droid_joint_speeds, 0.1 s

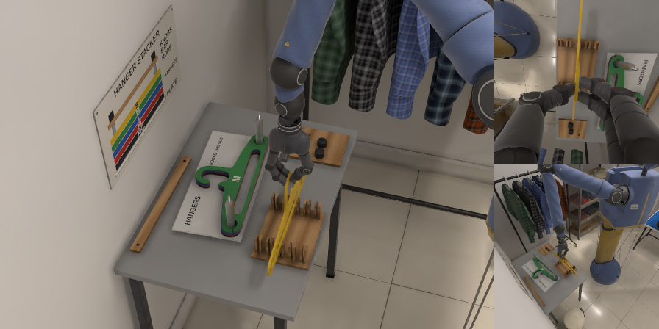R joints 17 119 -74 125 -30 -3 158, 225 -730 1034, 0 0 -100, 53 -85 0, 0, tips 0 -11 175, 15 11 176, -15 10 176. Torso joints 926. Base. Camera 1211 302 2504, -45 -55 -71, -75 66 -3

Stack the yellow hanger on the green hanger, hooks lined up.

[0.16, 0.44, -0.12, 0.02, 0.19, 0.22, -0.27, 1.00, 0.000, 0.000, 0.000, 0.000, 0.000, 0.000, 0.000, 0.000, 0.000, -0.002, 0.000, 0.000, 0.00]
